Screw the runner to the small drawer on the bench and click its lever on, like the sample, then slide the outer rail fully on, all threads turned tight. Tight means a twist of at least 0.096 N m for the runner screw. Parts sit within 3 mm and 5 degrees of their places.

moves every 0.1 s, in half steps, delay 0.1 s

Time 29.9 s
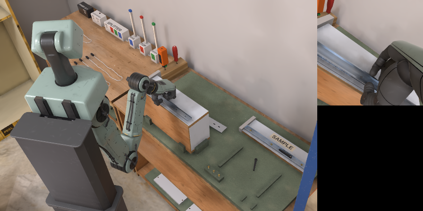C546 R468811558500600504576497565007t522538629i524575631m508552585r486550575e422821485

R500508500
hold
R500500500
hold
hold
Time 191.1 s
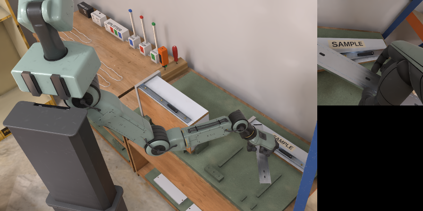C546 R572849503495600506598506480023t522527630i522585630m508554575r486551568e460786481

R486500491502544498500
R486500491502544498500
R486500491502546500500
R488500491502544500500
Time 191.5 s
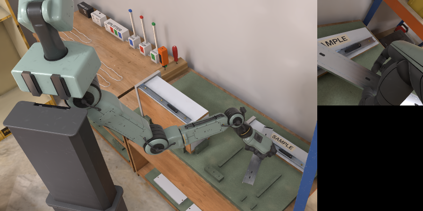C546 R569850501498600509585506448023t522527630i522585630m508554575r486551568e459786483

R488500491500544500500
R488500491500544500500
R488498491502544500500
R488500489502546500500
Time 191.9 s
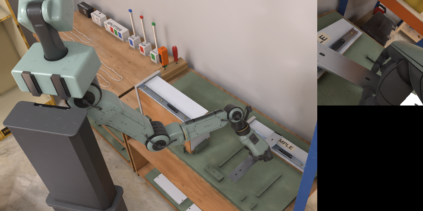C546 R566850499502599511559507420023t522527630i522585630m508554575r486551568e462784486

R486500491500546500500
R488500491500544498500
R488500491500544498500
R488500491500544498500
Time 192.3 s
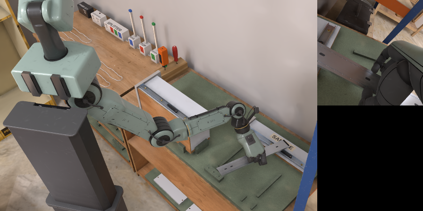C546 R564851497507599510532507406023t522527630i522585630m508554575r486551568e466781489

R488500491500544498500
R486500489500544498500
R486498489502544498500
R488500491502544500500
